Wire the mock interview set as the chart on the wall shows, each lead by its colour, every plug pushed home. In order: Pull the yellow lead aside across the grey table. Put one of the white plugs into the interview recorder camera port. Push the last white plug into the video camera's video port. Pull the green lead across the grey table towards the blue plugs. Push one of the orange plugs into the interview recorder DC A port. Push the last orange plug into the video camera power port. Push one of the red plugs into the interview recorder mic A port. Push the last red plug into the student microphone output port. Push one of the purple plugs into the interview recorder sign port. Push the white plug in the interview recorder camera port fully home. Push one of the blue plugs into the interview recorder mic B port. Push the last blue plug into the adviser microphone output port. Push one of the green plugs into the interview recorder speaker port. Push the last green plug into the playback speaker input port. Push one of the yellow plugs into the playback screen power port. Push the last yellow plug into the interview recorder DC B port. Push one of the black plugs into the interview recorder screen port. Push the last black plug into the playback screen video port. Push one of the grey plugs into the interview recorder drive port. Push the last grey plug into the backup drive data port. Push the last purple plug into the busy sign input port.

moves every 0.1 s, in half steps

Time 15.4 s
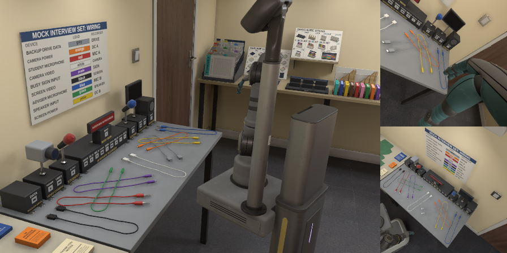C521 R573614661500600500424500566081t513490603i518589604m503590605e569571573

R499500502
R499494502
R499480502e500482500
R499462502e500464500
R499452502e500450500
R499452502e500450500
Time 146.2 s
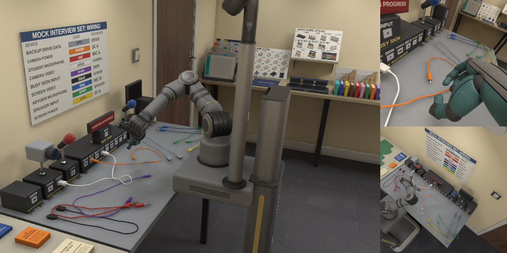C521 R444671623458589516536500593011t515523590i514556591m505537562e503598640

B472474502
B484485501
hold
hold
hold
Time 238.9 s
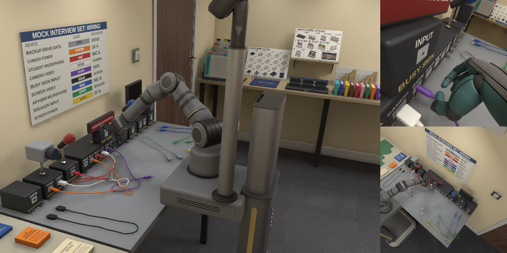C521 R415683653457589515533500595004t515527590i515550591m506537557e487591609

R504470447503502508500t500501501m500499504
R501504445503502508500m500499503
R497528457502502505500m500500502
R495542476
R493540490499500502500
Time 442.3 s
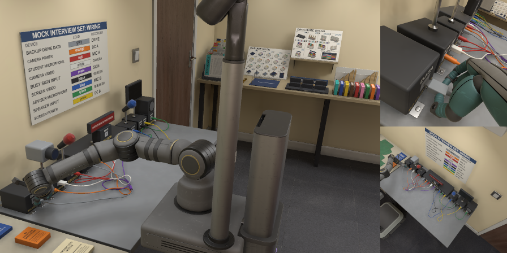C521 R370693539459590513533502594008t514524591i515552592m505538552e453629534

R498502505
hold
hold
hold
hold
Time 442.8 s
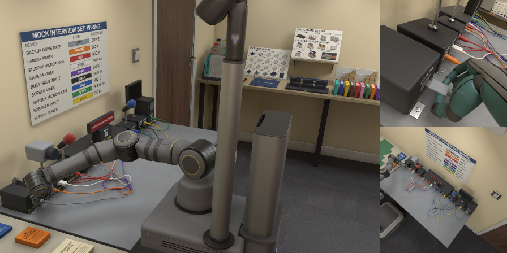C521 R369693539459590513533502594008t514524591i515552592m505538552e453629534

hold
hold
hold
R497498501
R496498500
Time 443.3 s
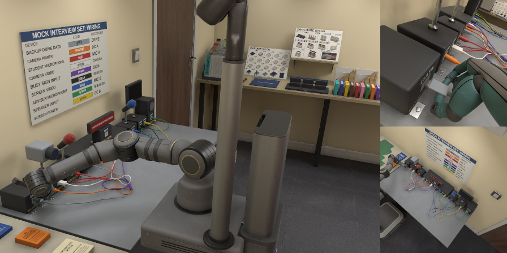C521 R369693539459590513533502594008t514524591i515552592m505538552e453629534

hold
hold
R493498501
R490498502
R488498503
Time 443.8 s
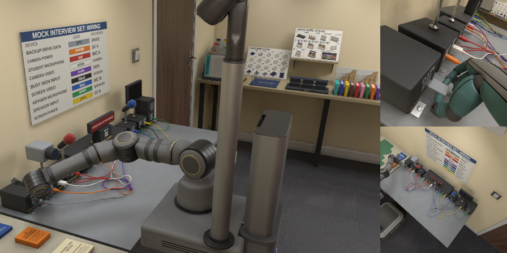C521 R369693538459590513533502594008t514524591i515552592m505538552e452629533

R487498505
R487498505
R484500506
R485500504
R482500505
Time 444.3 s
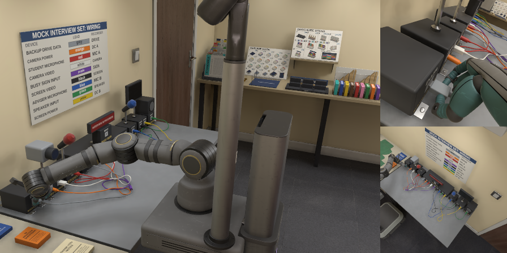C521 R368693539459590513533502594008t512524591i515552592m505538552e451630531

R482498505
R482498505
R488498503500500500500
R488498503
hold
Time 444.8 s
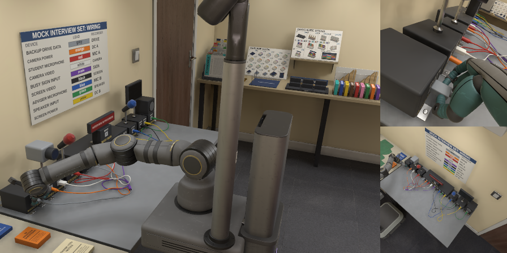C521 R366693539459590513534501594008t511525590i515552592m505538552e451631529

hold
hold
R495500502
R500500500
R503500497
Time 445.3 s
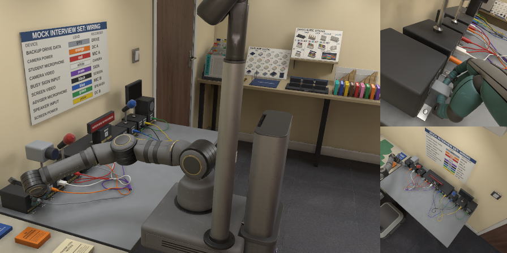C521 R366693539459590513533501594008t512525590i515552592m505538552e451630530

R508500497
R508498497
R506498496t503518491i504482489
R503498497
hold
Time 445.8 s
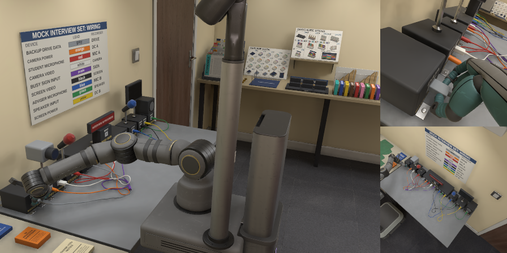C521 R367693539459590513533501594008t514524591i515552592m505538552e451630531

hold
hold
hold
R502498501
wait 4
Rt501518490
hold
R502498501
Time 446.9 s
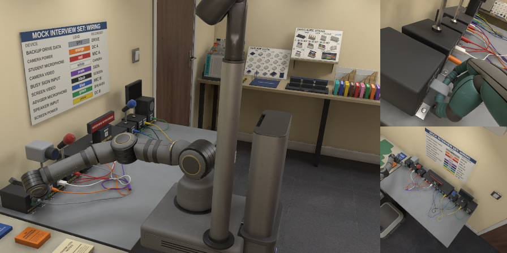C521 R367693539459590513533501594008t514524591i515552592m505538552e451630531

Rt501513494i503487493
R503498499t500504498i501496498
Rt500499500i499500500
R502498496t500498500i497501499
Rt500497501i499502500
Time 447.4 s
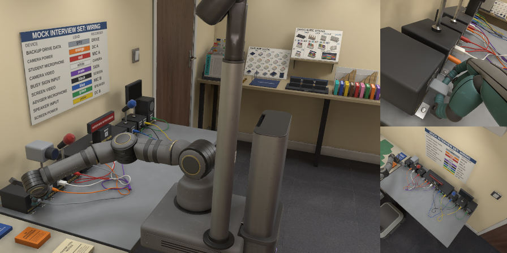C521 R367693538459590513533501594011t514523591i515554592m505538552e451630531

Rt500497500i499502499
Rt500494500i499507499m500499502
Rt500497499i498506499m500499505
Ri499504500
Rm500500505
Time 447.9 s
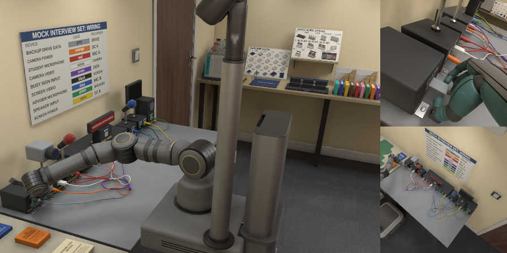C521 R368693538459590513533501594018t513518590i514560592m505537557e451630531

Rm500500505
Ri500499500m500500505
hold
hold
R502494501
R506478501
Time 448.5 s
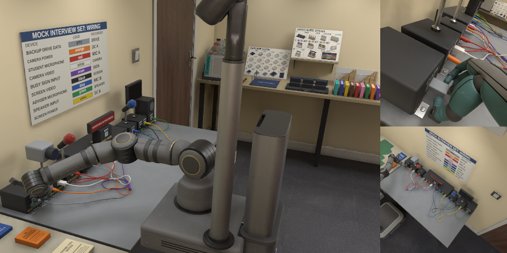C521 R368693538459590513533501594017t513518590i514560592m505537562e452630531

R515462500
R531446505
R548440511
R573442524
R591450532501500498500
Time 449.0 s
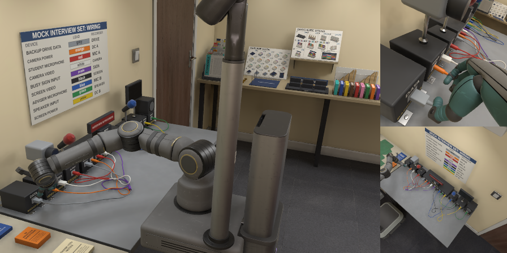C521 R375682540459590513533501594017t513518590i514560592m505537562e457621542

R599458538e567454581
R595462536e569462571
R584466533e564468557
R573470528501500498500e558474546
R561474525e549476533
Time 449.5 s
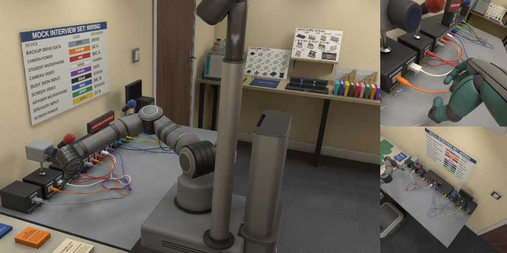C521 R396673547459590514533501594017t513518590i514560592m505537562e472612557

R548480520
R527488512
hold
hold
R500500500
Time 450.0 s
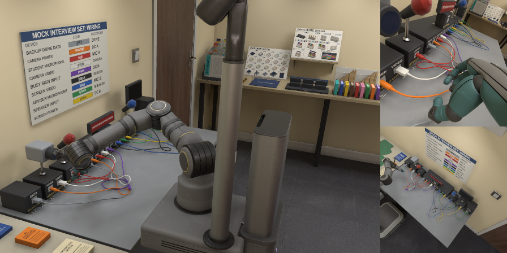C521 R402671550459590514533500594017t513518590i514560592m505537562e477609561

B500496500
B500486500
B500472500
B500459499
B500448499
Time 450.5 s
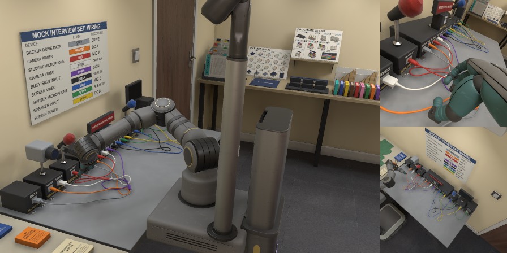C521 R406671562460590514533500594017t513518590i514560592m505537562e481609570

B500441499
B500436499
B500435498
B500438498
B501444499
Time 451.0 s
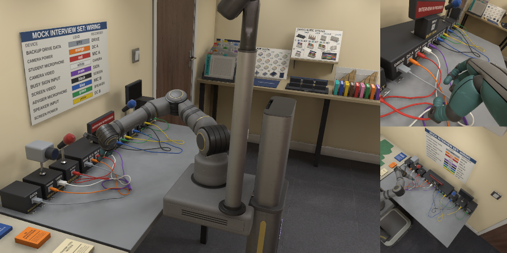C521 R417671594460590514534500594017t513518590i514560592m505537562e491609601

B501454500
B500465500
B500479499
hold
hold
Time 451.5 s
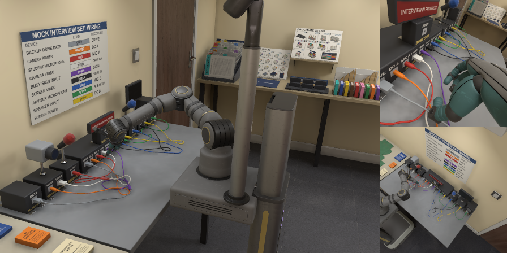C521 R421671606460590514534501594017t513518590i514560592m505537562e496609616

hold
hold
hold
hold
R503500499500490500500t500502500i500498500
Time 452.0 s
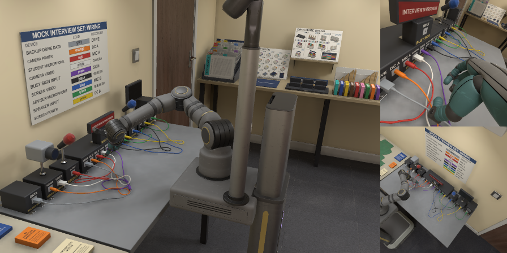C521 R421671605460590514534500594017t513519590i514560592m505537562e496609615

R508502497500480500500i500499499
R512502497501466503500t501505499i501495498m500500499
R514504493501456503500t500501500i500498500m500499500
R514502493500446504500t500501500i500498500e566486528
R516502494498440504500t501508497i501492497m500500499e578490531
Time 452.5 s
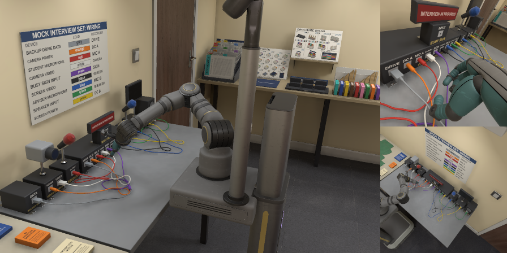C521 R424671604455590501503500600012t514522590i514556591m505536562e505606619

R519502493498436504500t501502500i500500501m500501500e586490528
R519502491500434504500t501506498i501494498m500500499e590490523
R520502489500434504500t500498502i499503502m500500501e590496519
R520500489498434505500
R520500489497434503500
